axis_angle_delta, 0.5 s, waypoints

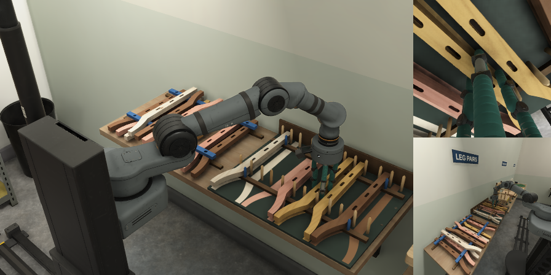R 626 -303 39, -1 1 -100, 0 -100 -1, 44. Base. Camera -539 -914 1159, 59 57 -57, 67 -74 -5

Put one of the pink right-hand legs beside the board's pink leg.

position: 0.0 0.0 0.7; rotation: -0.75 -0.48 -0.45 0.7; gripper: 5.9
base: 0.0 0.0 0.0
